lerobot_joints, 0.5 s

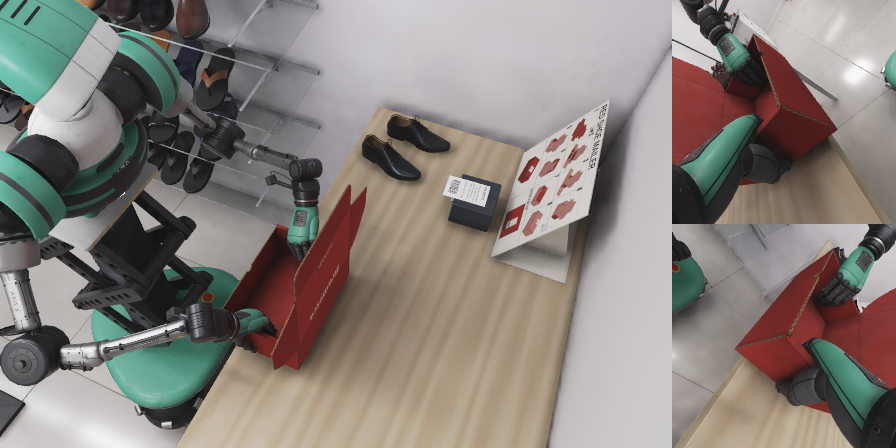R joints 34 39 -33 103 62 -74 -60, 502 -157 824, 30 -17 -94, 5 99 -16, 4, tips 15 42 123, 21 62 124, 4 62 126, -13 61 122, -27 59 109. L joints 25 21 -16 101 54 -83 -70, 507 120 826, 30 2 -95, -4 100 1, 4, tips 14 -40 123, 20 -59 124, 4 -60 126, -12 -62 121, -27 -61 109. Torso joints 252. Base. Camera 864 -555 1952, -23 56 -80, 92 40 1
{"right_j1.pos": 34.0, "right_j2.pos": 39.3, "right_j3.pos": -33.0, "right_j4.pos": 103.0, "right_j5.pos": 61.5, "right_j6.pos": -74.2, "right_j7.pos": -60.0, "right_grip.pos": 4, "right_thumb_x.pos": 14.6, "right_thumb_y.pos": 42.3, "right_thumb_z.pos": 123.1, "right_index_x.pos": 20.9, "right_index_y.pos": 61.5, "right_index_z.pos": 124.3, "right_middle_x.pos": 3.9, "right_middle_y.pos": 61.5, "right_middle_z.pos": 125.5, "right_ring_x.pos": -12.6, "right_ring_y.pos": 61.2, "right_ring_z.pos": 121.8, "right_little_x.pos": -27.2, "right_little_y.pos": 59.0, "right_little_z.pos": 109.1, "left_j1.pos": 25.2, "left_j2.pos": 20.5, "left_j3.pos": -15.8, "left_j4.pos": 100.9, "left_j5.pos": 53.7, "left_j6.pos": -82.6, "left_j7.pos": -69.9, "left_grip.pos": 4, "left_thumb_x.pos": 13.9, "left_thumb_y.pos": -40.3, "left_thumb_z.pos": 123.0, "left_index_x.pos": 20.4, "left_index_y.pos": -59.0, "left_index_z.pos": 124.4, "left_middle_x.pos": 4.3, "left_middle_y.pos": -60.0, "left_middle_z.pos": 126.3, "left_ring_x.pos": -12.3, "left_ring_y.pos": -61.9, "left_ring_z.pos": 121.3, "left_little_x.pos": -27.3, "left_little_y.pos": -61.4, "left_little_z.pos": 109.2, "t1.pos": 252.1, "forward.pos": 0.0, "left.pos": 0.0, "turn_left.pos": 0.0}

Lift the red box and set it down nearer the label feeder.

{"right_j1.pos": 34.4, "right_j2.pos": 38.5, "right_j3.pos": -33.5, "right_j4.pos": 102.3, "right_j5.pos": 61.1, "right_j6.pos": -74.0, "right_j7.pos": -59.9, "right_grip.pos": 0, "right_thumb_x.pos": 17.5, "right_thumb_y.pos": 65.3, "right_thumb_z.pos": 111.7, "right_index_x.pos": 20.8, "right_index_y.pos": 51.7, "right_index_z.pos": 121.2, "right_middle_x.pos": 4.0, "right_middle_y.pos": 51.8, "right_middle_z.pos": 122.4, "right_ring_x.pos": -12.3, "right_ring_y.pos": 57.5, "right_ring_z.pos": 120.7, "right_little_x.pos": -27.2, "right_little_y.pos": 57.2, "right_little_z.pos": 108.4, "left_j1.pos": 24.7, "left_j2.pos": 20.7, "left_j3.pos": -15.2, "left_j4.pos": 100.8, "left_j5.pos": 54.2, "left_j6.pos": -82.2, "left_j7.pos": -70.2, "left_grip.pos": 0, "left_thumb_x.pos": 17.9, "left_thumb_y.pos": -63.8, "left_thumb_z.pos": 111.2, "left_index_x.pos": 20.3, "left_index_y.pos": -48.4, "left_index_z.pos": 120.3, "left_middle_x.pos": 4.3, "left_middle_y.pos": -50.4, "left_middle_z.pos": 122.1, "left_ring_x.pos": -12.2, "left_ring_y.pos": -60.3, "left_ring_z.pos": 120.8, "left_little_x.pos": -27.3, "left_little_y.pos": -59.8, "left_little_z.pos": 109.1, "t1.pos": 252.2, "forward.pos": -0.1, "left.pos": 0.1, "turn_left.pos": 0.0}
